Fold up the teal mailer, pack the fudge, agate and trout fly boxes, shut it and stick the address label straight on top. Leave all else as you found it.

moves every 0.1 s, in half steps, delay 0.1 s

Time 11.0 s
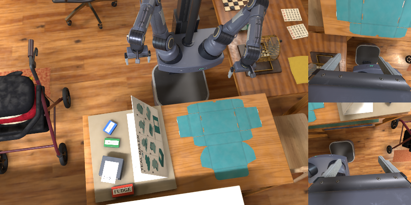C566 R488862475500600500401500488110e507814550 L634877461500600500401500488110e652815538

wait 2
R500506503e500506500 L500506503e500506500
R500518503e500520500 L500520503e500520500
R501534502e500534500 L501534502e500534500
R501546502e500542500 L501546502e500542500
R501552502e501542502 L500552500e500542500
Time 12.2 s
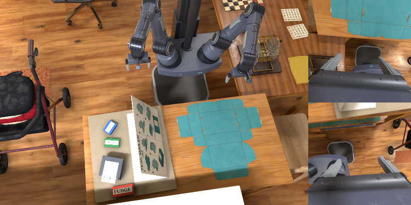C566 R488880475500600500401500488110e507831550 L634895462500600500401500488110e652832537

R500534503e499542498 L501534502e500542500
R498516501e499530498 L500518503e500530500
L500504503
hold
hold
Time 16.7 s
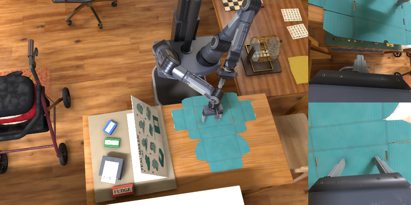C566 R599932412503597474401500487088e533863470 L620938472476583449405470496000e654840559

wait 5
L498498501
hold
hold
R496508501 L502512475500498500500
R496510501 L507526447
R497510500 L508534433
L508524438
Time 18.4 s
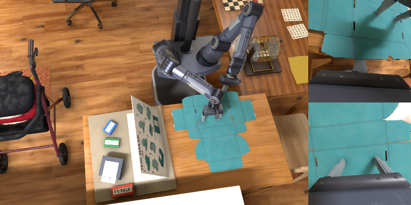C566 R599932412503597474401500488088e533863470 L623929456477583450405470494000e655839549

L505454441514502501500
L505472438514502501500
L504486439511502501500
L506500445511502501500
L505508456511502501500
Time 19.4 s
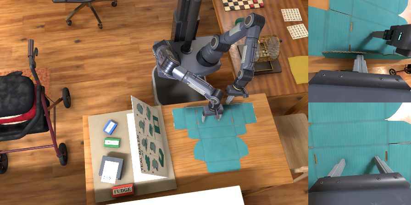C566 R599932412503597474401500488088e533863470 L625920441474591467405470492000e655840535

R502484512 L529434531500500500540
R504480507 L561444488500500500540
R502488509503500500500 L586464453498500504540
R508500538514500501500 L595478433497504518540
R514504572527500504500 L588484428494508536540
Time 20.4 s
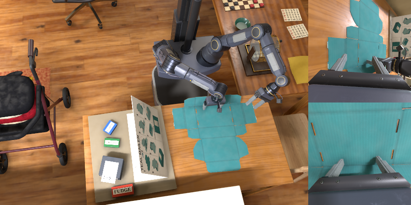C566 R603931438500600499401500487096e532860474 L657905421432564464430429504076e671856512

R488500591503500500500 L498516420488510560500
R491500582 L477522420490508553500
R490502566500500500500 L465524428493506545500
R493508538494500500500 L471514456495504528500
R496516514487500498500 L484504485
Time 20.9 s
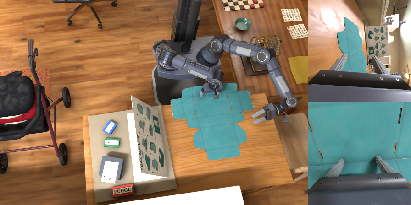C566 R600932458500600499401500488096e527853481 L655911401409524466470406516076e679883492

R497518500476500497500
R499516498465500496500
R497516497461500497500
R499514498465500496500
R499508498479500497500
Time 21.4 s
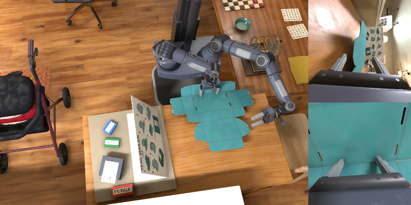C566 R600936458503596472401500488096e528847489 L655911400408521466472406517076e679883492

hold
hold
hold
hold
hold
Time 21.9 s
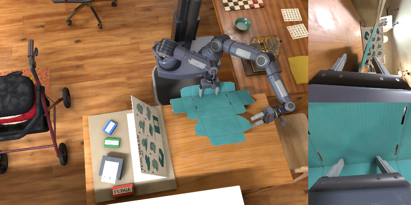C566 R600937458504594466401500488096e529847490 L654911400408522466472406517076e679883492

L496496501
hold
hold
hold
L455510491
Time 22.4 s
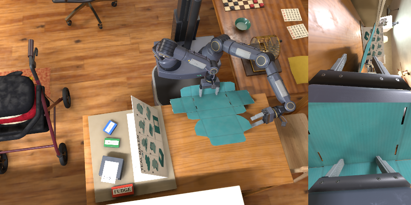C566 R600937458504594466401500488096e529847490 L654911400408522466472406517076e679883492

L411522479
L387524472
R496494498503500500460 L396518476497500500460
R496468485515500503460e484510482 L432494494481506508460
R491444468529500504460 L473472515463514518460
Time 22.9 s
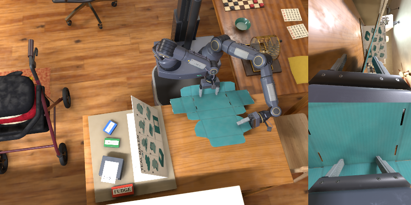C566 R600934457504595470401500488096e527847488 L631914395407517467474406522076e674881488

R487454454531500503500 L499480514461518522500
R480480446525500502500 L501496502469520519500
R476494441521500503460 L500502497481512511500
R475498443518500503468
R479512457517500501500 L498494504498500501460
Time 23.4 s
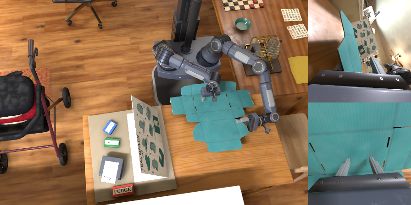C566 R595928442501600494401500488043e525854479 L631913396403498476490412546048e676891484

R485530473513500502500 L498494504497502500466
R491532487507500502500 L498476510481510493500
R495526494 L496452520461520486500
R496520498 L494438524453524482500
L492438528455524478500
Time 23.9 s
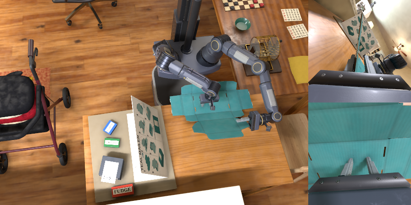C566 R594933438500600500401500488039e526858475 L631905399401503488490425566014e673891482

L489434533455522472500
L486434539458520470500
L484438545462520467500
L479444549462518464500
L473456557462514461500
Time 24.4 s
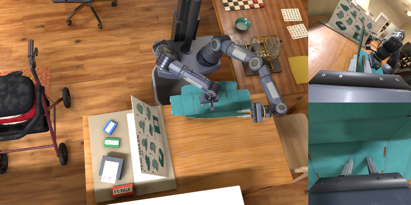C566 R594933438500600500401500488039e526858475 L627889409405530501488459591014e667877485

L465466567462512461500
L460480576465510462500
L460496573473506468486
L473500549485504479500
L490500519495502491500
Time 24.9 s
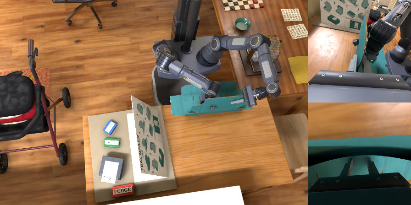C566 R594933438500600500401500488040e526858475 L618884426418557495487489599014e664854507

hold
hold
hold
L497502503
L497510503
L497518503
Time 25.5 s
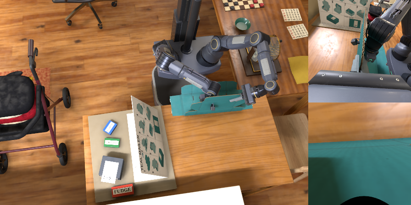C566 R594933438500600500401500487040e526858475 L618884426418557495488492599003e664854507

hold
L497520503
hold
hold
R490508501500500500460
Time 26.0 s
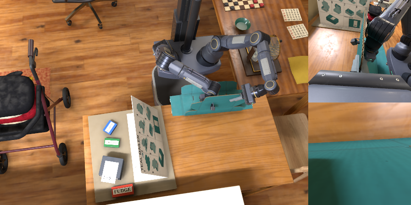C566 R594933438500600500401500487040e526858475 L618884426418557495489493599003e664854507

R458488497
R421466494499502496500e431480527
R403456488496502480500
R402470483496502467500
R401484479495502460500
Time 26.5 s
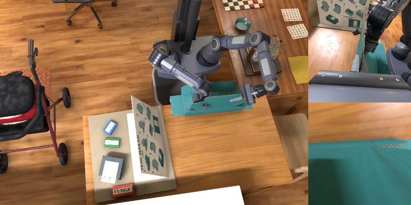C566 R578927436510599498401510488005e507853484 L618884426418557495489493599003e664854507

R402492478494502455500
R401494476493504451500
R407498471491504450500
R435500448488500455500e428538511
R465502425486498462500e443558470
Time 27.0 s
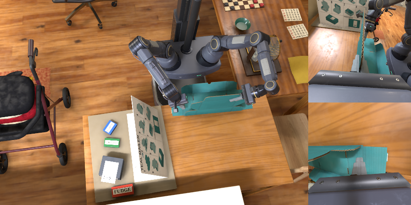C566 R553925429550586491414549489000e483856497 L618884426418557495489493599003e664854507

R498506423491500471500e466562448
R526506441497500479500
R555506475499498474500
R569504510499498472500
R553504550495502494500
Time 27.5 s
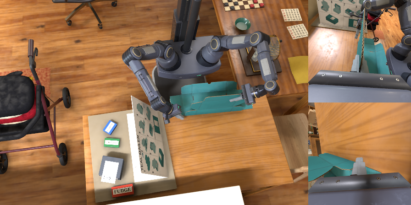C566 R559927415572569488430570484000e477869486 L618884426418557495489492599003e664854507

R533506577490506522500
R536506585487510543500
R547506573486512549500
R563502549486510549500e588442517
R569498525486510549500e585470483
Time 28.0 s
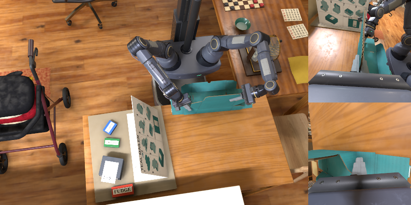C566 R571929432550583476413547484000e494849498 L618884426418557496489492599002e664854507

R569498491486512549500e593490452
R569494467482514550500e613502438
R551494467486510536500e589506453
R521494485
hold
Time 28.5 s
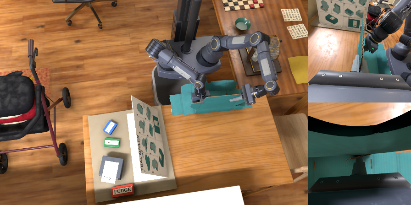C566 R586928429514592463401510489000e514849488 L618884426418557496489492599002e664854507

hold
R454502529500498500500
R412502551503498500500
R405500531509498495500
R418498502513496491500
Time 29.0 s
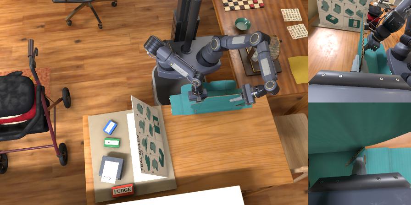C566 R575928435514592464401510488000e505845498 L618884426418557495489492599002e664854507

R426488521519496489500
R427478559519496489500
R421480577508494488500
R419494574498494488500
R434516583496496493500
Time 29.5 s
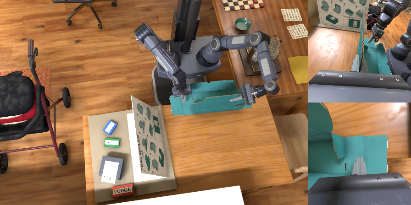C566 R556925444524594475403521486000e496842515 L618884426418557495489492599002e664854507

R461528593
R490524584
R516514568
R548506535
R568502506
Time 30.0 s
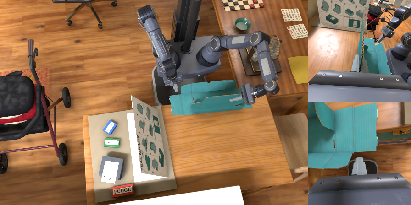C566 R550930466528592474404524484000e500838540 L618884426418557495489492599002e664854507

R558490469505500503500
R547476441511500507500
R554474431513500510500
R569482436515500511500
R580494464516500513500e522538356
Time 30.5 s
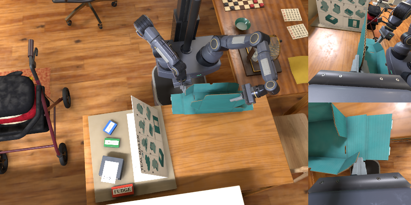C566 R564924455523595480403520486000e496843511 L619884426418557496490492599004e664854507

R581502494514500514500e541532381
R576510525514500514500e551522415
R560516543513500512500
R537512534509500508500
R513504515
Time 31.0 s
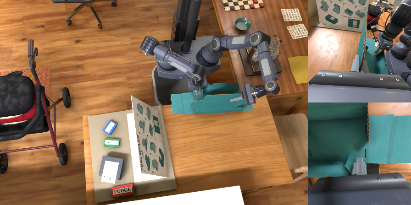C566 R583926458511599493401510488000e507848491 L619884426418557496490492599004e664854507

hold
hold
hold
hold
hold
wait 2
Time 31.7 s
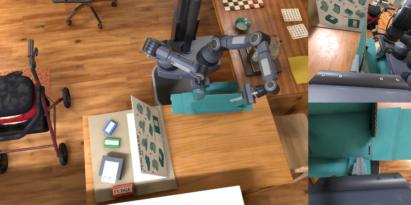C566 R583926459511599494401510488000e507848491 L619884426418557496490492599004e664854507

R473484481483508499500
R449470465469516495500
R432478479474526482500
R428498498490534472500
R422506504509538471500
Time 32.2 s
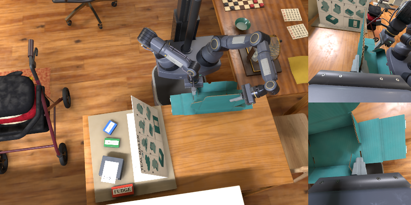C566 R571922454519595476402520504000e498842510 L618884426418557495489492599003e664854507

R418504499525538474500
R422502495533536477500
R421502496535536476500
R421502496535536476500
R421504496533538477500
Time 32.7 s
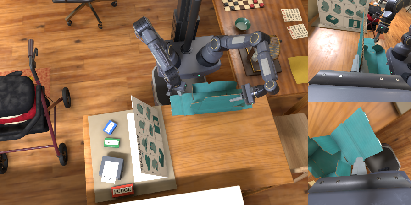C566 R549923453535593493417535544000e495841522 L618884426418557495489492599003e664854507

R426520497533538480500
R436540499533540483500
R452564499530544485500
R467576499527546488500
R498548501526548494500
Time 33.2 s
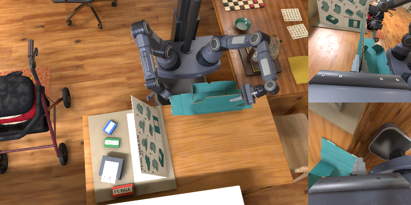C566 R535934452551586502448529580000e490844516 L618884426418557495489492599003e664854507

R523512502527548504540
R537472503525550508540 L499520498
R549430503518548506540
R560406506508546509540
R566406512499542514540
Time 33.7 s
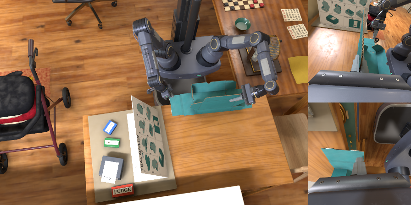C566 R543922452547588496488511599012e495840524 L618884426418557495489492599002e664854507

R582420519488532520540
R599436524480522522540
R607460524478518527540
R599480518481516527540
R566492510487510516540
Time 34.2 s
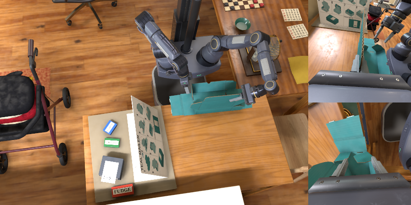C566 R568908458524594474504526596084e497839525 L618884426418557495489492599002e664854507

R524498503
R498498501499502498500
hold
R491500502502500499500
R454504508509492492500
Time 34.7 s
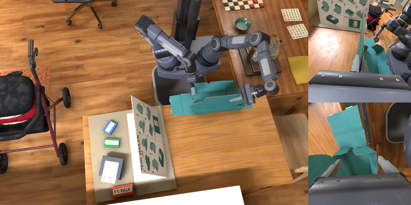C566 R571908458522593471506528596109e498840523 L618884426418557495489492599002e664854507

R413508511515484484500
R394510514517482480500
R394514514519482479500
R400528512517484480500
R406544509517488483500
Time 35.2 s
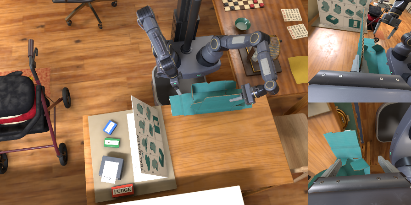C566 R545912461540591490495513599109e499838539 L618884426418557495489492599002e664854507

R411562510518492484500
R420576508517494486500
R444590505513494491500
R469598503509496498500
R498582504
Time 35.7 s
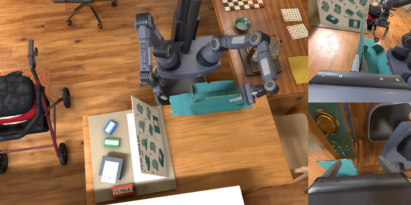C566 R528933462550586505490500600109e495840525 L618884426418557495489492599002e664854507

R520550504501500502500
R534512506
R538482505
R531446500496500501500
R524422498493502504500
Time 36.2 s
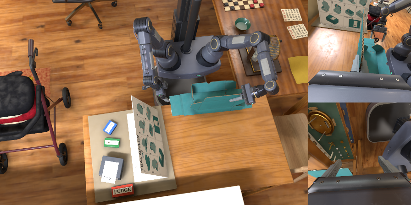C566 R535934463549587504491500600109e495840525 L618884426418557495489492599002e664854507

R533416496487502506500
R545420494479504510500
R559428492475508514500
R572440492475512516500e515498548
R581456494473514518500
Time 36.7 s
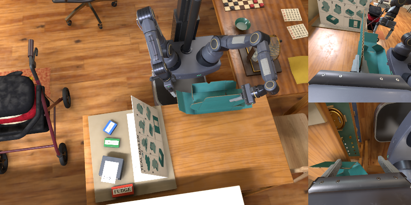C566 R548915461539591485496518598109e500838540 L618884426418557495488493599002e664854507

R584476497475516516500
R585494504475516516500
R580518508479514515500
R565530502482512510500
R551528499485512507500
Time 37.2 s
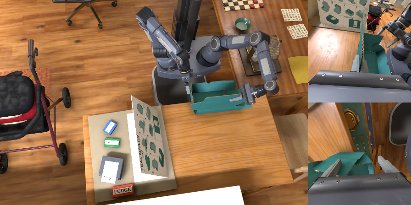C566 R568915461522589461506539592109e498839532 L618884426418557495488492599002e664854507

R530518498
R510506499497502500500
hold
hold
R500500494
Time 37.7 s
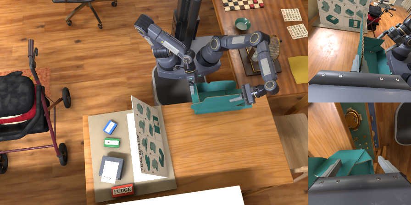C566 R571917461519588457508543590109e497840524 L618884426418557495488492599002e664854507

R507496468503502500500
R515492443507502502500
R518488438511502504500
R521488451511500507500
R532494473511496509500
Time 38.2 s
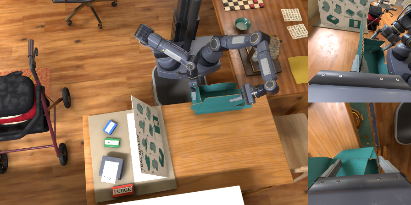C566 R575915449516591463509536593110e498844506 L618884426418557494488492599002e664854507

R542502488510494512500
R547518497514494514500
R544532499523494515500
R528538499527494514500e543538421
R512536498524494513500
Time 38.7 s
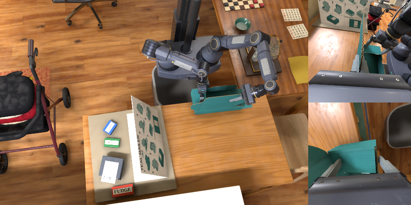C566 R584919448505598479500521598110e508851486 L618884426418557494488492599002e664854507

R499536498521492509500
R487534500515488505500
R472524510505466506500
R462512520495442507500
R458506515487428509500e456498522
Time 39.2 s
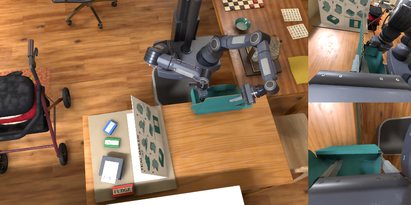C566 R580925449501599488474512596109e507854483 L618884426418557494488492599002e664854507

R457506499481420511491e454500520
R460508487475418516500e460498524
R467506483469422519460e468494527
R480504486469436519460e480492522
R491500489470454517460e493492516
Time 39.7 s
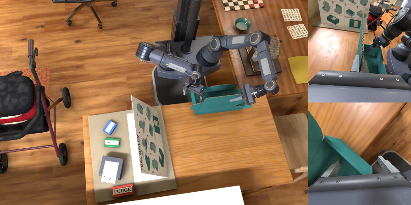C566 R572926447504594465417522551094e497853489 L618884426418557494488492599002e664854507

R495500491472462516460
R496498493470462517470
R506490498463456524500
R515486503456452532500
R512490508454458536500e527490498
